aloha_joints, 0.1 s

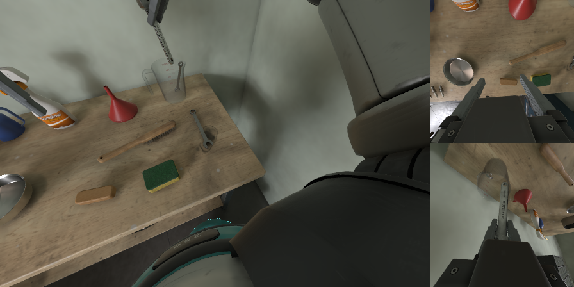R joints 107 26 -93 56 -68 66 -14, 615 -71 294, 41 45 -79, -69 72 6, 23. L joints 107 57 -90 96 -79 104 -140, 410 261 234, 0 0 -100, 0 -100 0, 80. Torso joints 277. Camera 75 -27 434, 51 -21 -83, -39 -92 0
[1.876, 0.996, -1.568, 1.679, -1.375, 1.808, -2.435, 1.00, 1.862, 0.461, -1.628, 0.983, -1.191, 1.153, -0.238, 0.28, 0.277]

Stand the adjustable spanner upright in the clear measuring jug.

[1.876, 0.996, -1.568, 1.680, -1.374, 1.808, -2.435, 1.00, 1.772, 0.357, -1.533, 0.737, -1.134, 1.108, -0.521, 0.00, 0.277]
